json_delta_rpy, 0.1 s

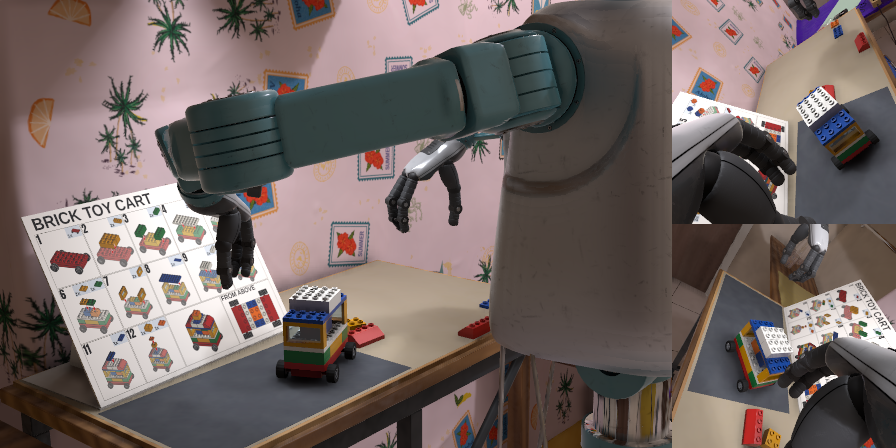R 401 -88 220, 1 0 -100, 47 88 0, 74, tips 15 2 124, 23 91 125, 6 91 125. L 460 280 208, 0 0 -100, -50 86 0, 42, tips 15 -18 124, 24 -76 126, 6 -75 126. Base. Camera -529 1146 585, 66 -72 -23, -74 -67 -2

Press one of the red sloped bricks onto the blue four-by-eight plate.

{"right": {"position": {"x": -6.9, "y": -20.0, "z": -8.5}, "rotation": {"roll": 0.4, "pitch": 0.0, "yaw": 3.6}}}
